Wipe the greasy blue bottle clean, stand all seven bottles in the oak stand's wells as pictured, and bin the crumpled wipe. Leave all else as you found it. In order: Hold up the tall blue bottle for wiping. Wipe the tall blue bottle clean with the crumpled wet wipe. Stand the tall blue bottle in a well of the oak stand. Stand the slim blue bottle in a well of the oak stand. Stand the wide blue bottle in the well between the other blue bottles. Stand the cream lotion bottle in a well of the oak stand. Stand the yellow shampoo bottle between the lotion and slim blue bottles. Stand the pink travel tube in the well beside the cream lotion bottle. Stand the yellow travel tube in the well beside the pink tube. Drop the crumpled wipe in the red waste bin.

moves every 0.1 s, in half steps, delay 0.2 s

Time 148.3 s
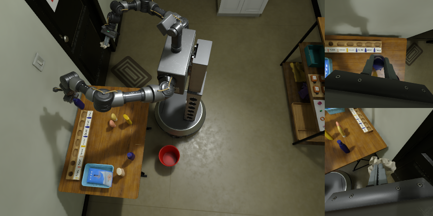C569 R363832518456571445411476540002e444798586 L325818395468595508527501596027e402752362

L480608506501494503500
L480612504
L480612504501496503500
L483606503501496503500
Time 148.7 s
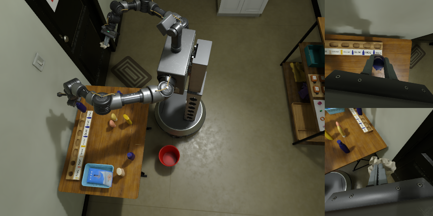C569 R363832518456571445411476540002e444798586 L320839396467594507524501597027e398763362

L485590504501496503500
L490566502499498502500
L495544502
L499524502
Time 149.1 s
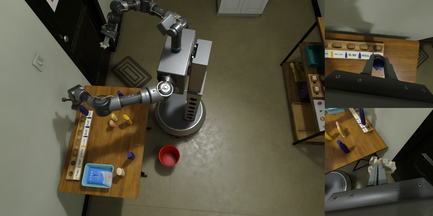C569 R363832518456571445411476540002e444798586 L317859396466594507522501598027e394776364

L500510500
hold
hold
hold
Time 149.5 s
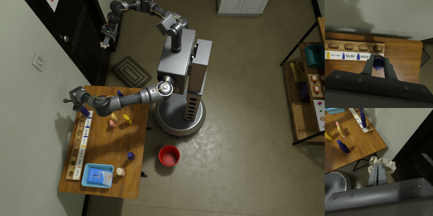C569 R363832518456571445411476540002e444798586 L316864397466594506521502598027e393780366

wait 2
L481500502500498500500
L462502507
L447508509501498498500
L446514508
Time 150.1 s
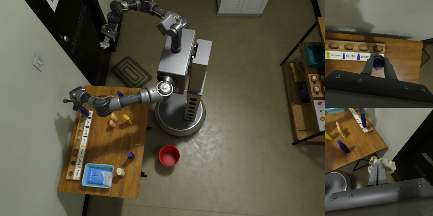C569 R363832518456571445411476540002e444798586 L315863396465594506521502598027e392780367

L462524507
L481530502
L494534499
L500534500
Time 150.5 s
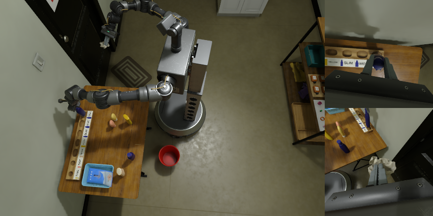C569 R363832519456571445411476540002e444798586 L306867398467594506520501598027e389786381

L500530500
L501524498
L501514498
L503506499
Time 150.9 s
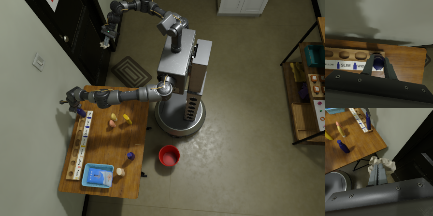C569 R363832518456571445411476540002e444798586 L305873398466594506520501598027e388791383

hold
L503500499
hold
L503500499499498497520
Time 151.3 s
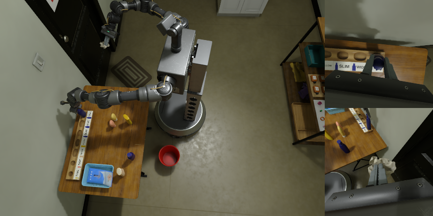C569 R363832518456571445411476540002e444798586 L305875398466594506520501598027e388792383

hold
L503500499
hold
hold
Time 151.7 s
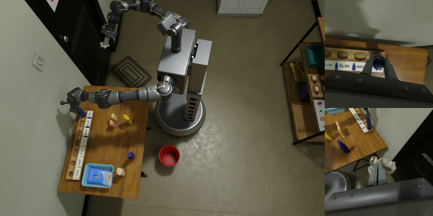C569 R363832518456571445411476540002e444798586 L305875398466594506519501598035e388792383

hold
hold
hold
hold
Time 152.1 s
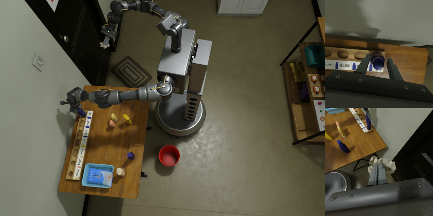C569 R363832518456571445411476540002e444798586 L305875398467594506519501598047e388792384

hold
hold
L503482499
L509462500501502503500
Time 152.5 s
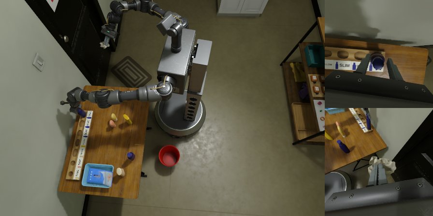C569 R363832518456571445411476540002e444798586 L305875398467594506519501598047e388792384

L525442503503508503500
L545440508506518505505
L570454515511530510500
L593474523516538514500
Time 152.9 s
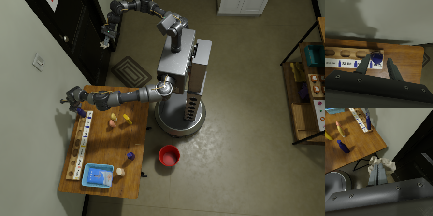C569 R363832519456571445411476540002e444798586 L308867399465593508523500597047e389787377

L609490531518544517500
L612498534518546517500
L616506536517546515500
L615510538517546515500
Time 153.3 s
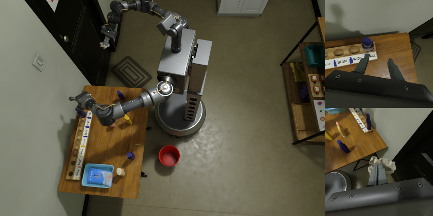C569 R363832518456571445411476540002e444798586 L327862403460588526548495588052e398781351

L615514538519546516500
L616514536519546516500
L616516534519546516500
L616516534518546517500
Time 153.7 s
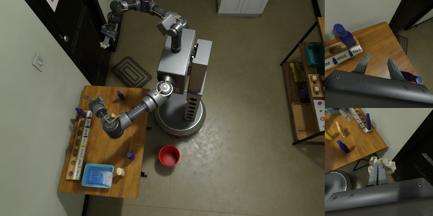C569 R363832519456571445411476540002e444798586 L346864410462581545570493571052e410786333

L616518536517546516500
L611516536517544515500e537524468
L598516532516538512500
L580514526513532510500
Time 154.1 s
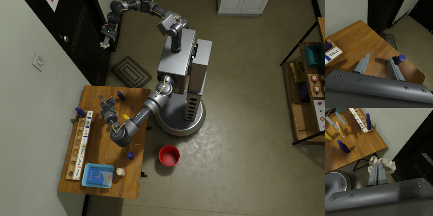C569 R363832518456571445411476540002e444798586 L372867418472569567591496542052e420793323

L561514521507522508500
L540512518505512504500
L521508512
L510504507
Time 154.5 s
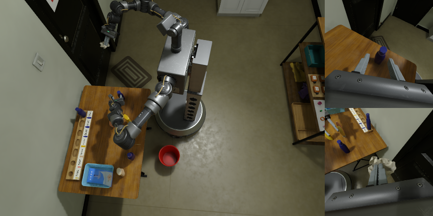C569 R363832518456571445411476540002e444798586 L386869422481562576597500525052e424797319

hold
hold
hold
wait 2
L499508513
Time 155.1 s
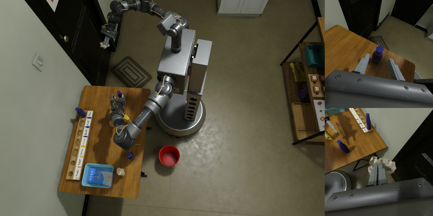C569 R363832518456571445411476540002e444798586 L389870424482561577597500523052e424798320

L494518528
L491528544
L486534553
L489534552
L491528544
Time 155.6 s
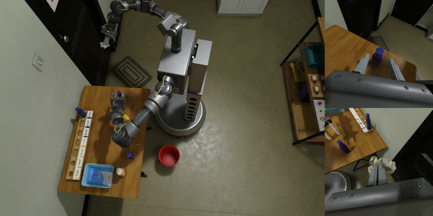C569 R363832518456571445411476540002e444798586 L388873429482561577597500523052e420800324

L494520532e472510531
L495514526
hold
L499504506
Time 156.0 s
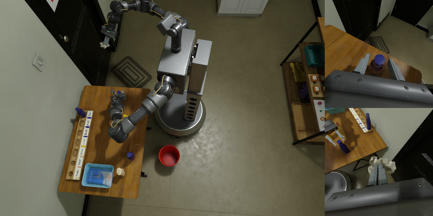C569 R363832518456571445411476540002e444798586 L386879438482561577597500523052e412804332

hold
L500500500500500500462
hold
hold
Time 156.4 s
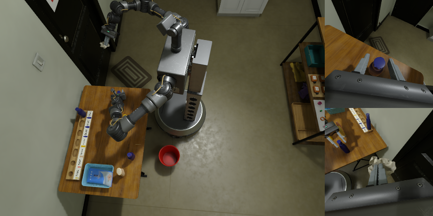C569 R363832518456571445411476540002e444798586 L385881440482562577597500523052e411805334

hold
hold
hold
hold
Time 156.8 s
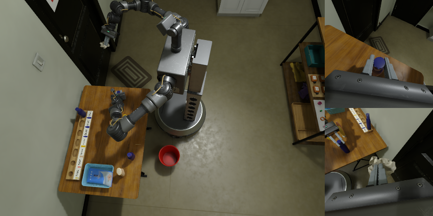C569 R363832518456571445411476540002e444798586 L385881440482562577597500523027e411805334

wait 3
L494482493
L487466485500496500500
L470454469500484500500
L456458453500472500500
L439464437500460500500
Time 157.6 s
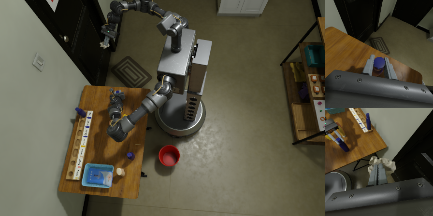C569 R363832518456571445411476540002e444798586 L383876438480562576597500525026e412803332

L431474426500450500500
L423480418500446500500e531488470
L421484413500444500500e527488475
L418486411499442502500e519490482
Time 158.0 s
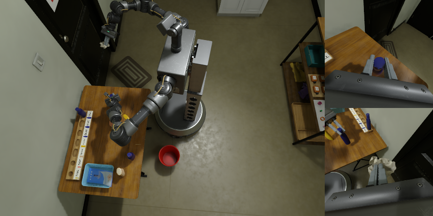C569 R363832518456571445411476540002e444798586 L371870425460562568586500552026e418799325

L422490411499442502500e512490488
L420490410500442500500e504492495
L421492408500442500500e499496502
L423494409500442500500e490492508
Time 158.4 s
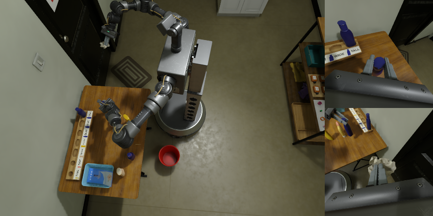C569 R363832518456571445411476540002e444798586 L355867407436561547559500581026e422797321

L426496408498442499500e483494514
L426498408498442499500e474494523
L427496409498442499500e467492529
L428496412499444502500e463494532
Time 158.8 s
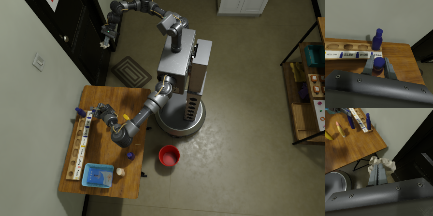C569 R363832518456571445411476540002e444798586 L340866389424562519524499597026e421796322

L435498417500448500500e464496540
L444502426500454500500
L453502439498464499500
L466506455498476499500
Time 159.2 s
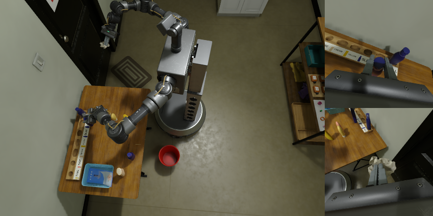C569 R363832518456571445411476540002e444798586 L328866373421561493490499600026e415795328

L476508467498486499500
L487506481500492500500
L493502490
hold
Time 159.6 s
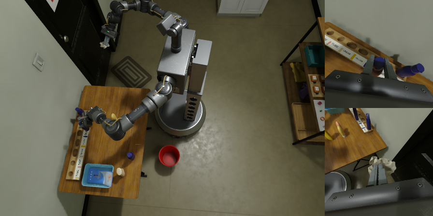C569 R363832518456571445411476540002e444798586 L320867363424562478472500596026e410795333

hold
hold
L500500500
hold
L500500500
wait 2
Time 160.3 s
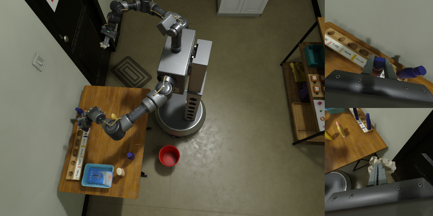C569 R363832518456571445411476540002e444798586 L319867361425562477470500595026e410796333

L483500494
L463500489
L442502482
L432504480
L434508481
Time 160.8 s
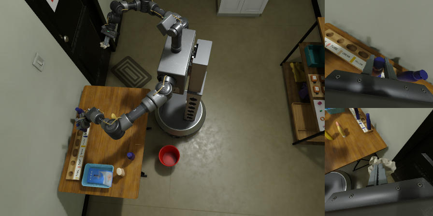C569 R363832518456571445411476540002e444798586 L314867360425562477470499595026e409796335

L448512485
L469522490
L485530495
L496534498
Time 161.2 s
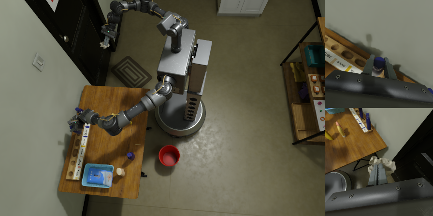C569 R363832518456571445411476540002e444798586 L302869356425562477470500595026e404798341

L500532500e495512511
L502528501
L502524501
L503516499
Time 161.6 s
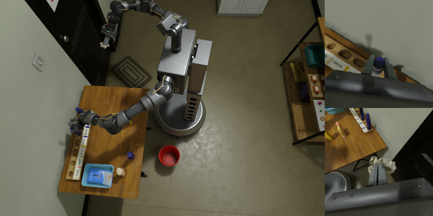C569 R363832518456571445411476540002e444798586 L301876356425562477470500595026e403802344

hold
hold
L500502500500500500520
hold
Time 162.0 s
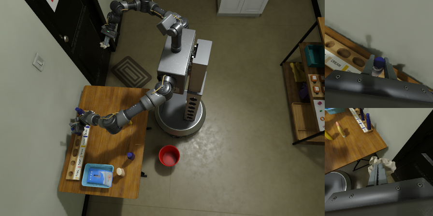C569 R363832518456571445411476540002e444798586 L301878356424561477470499595026e402803345

hold
hold
hold
hold
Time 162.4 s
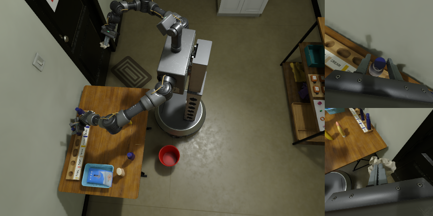C569 R363832518456571445411476540002e444798586 L301879356424561477470499595046e402803345

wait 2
L508482502
L520464505
L540444505500502500500
L558436503500504500509
L580440489500506500500
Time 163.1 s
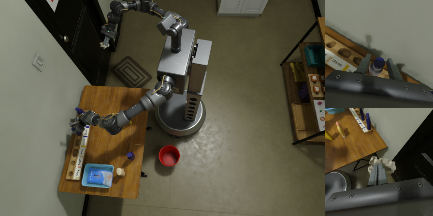C569 R363832518456571445411476540002e444798586 L302877356424561477470499595046e403801343

L594454477500508500500
L605472467500510500500
L608482462499510497500
L610490458499510497500
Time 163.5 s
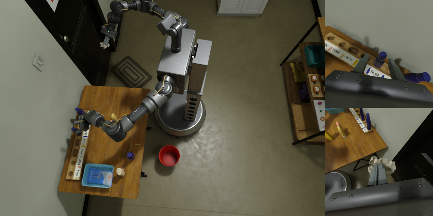C569 R363832518456571445411476540002e444798586 L315865356424561479473500596055e414795329

L608494457500510500500
L608500457500508500500
L609502456500508500500
L609504456500510500500
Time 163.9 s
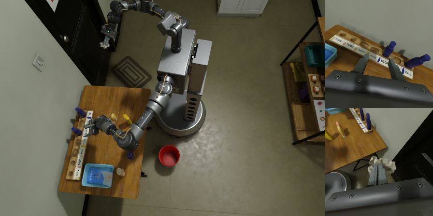C569 R363832518456571445411476540002e444798586 L339862348423561485481500598055e433794313

L610506454500510500500
L607506455500510500500e635502465
L607506455500508500500e637504475
L606508457502508501500e637506489
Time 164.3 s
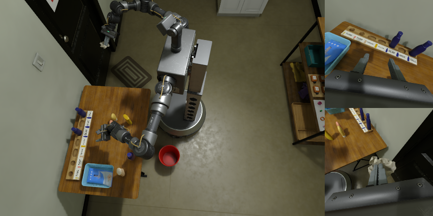C569 R363832518456571445411476540002e444798586 L360862339422561489486500599055e458794303

L607508455500510500500e641498495
L605510454500510500500e636496506
L605510454500510500500e629490516
L605512454501508498500e626490523
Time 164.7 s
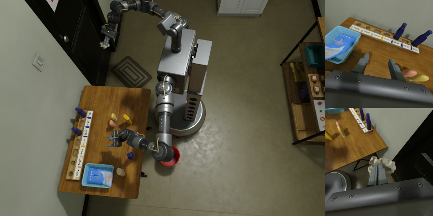C569 R363832518456571445411476540002e444798586 L379864331421561493491500600055e485794300

L605510454500508500500
L605510454500508500500
L605512454500510500500
L595512456500510500500
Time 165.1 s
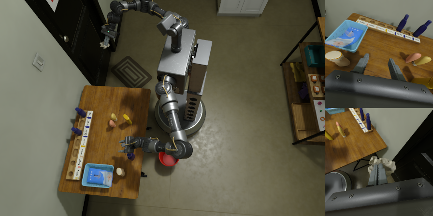C569 R363832518456571445411476540002e444798586 L403866320421561499499500600055e511792304

L585512460e565486535
L563510469500504500500e547492526
L541510479e530494516
L520506490e512500508
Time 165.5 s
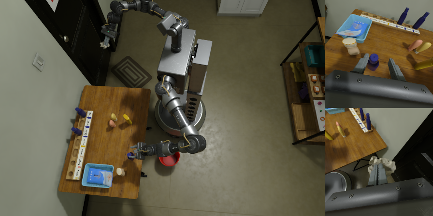C569 R363832518456571445411476540002e444798586 L422868312421561503504500600055e528788311

L509506495
hold
hold
hold
